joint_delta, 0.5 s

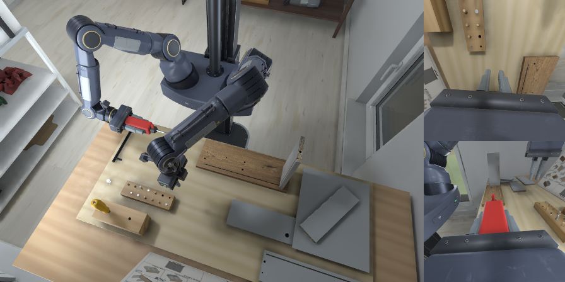R joints 17 46 -21 103 56 89 19, 401 -180 136, -1 98 -19, 100 1 2, 42. L joints -9 58 22 59 -40 81 -60, 586 57 159, -5 6 -100, -99 10 5, 18. Torso joints 559. Base. Camera 856 279 988, -48 -17 -86, -30 95 -2

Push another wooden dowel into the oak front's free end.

R500500500500500501500490 L486553527451467498306500 B500500500
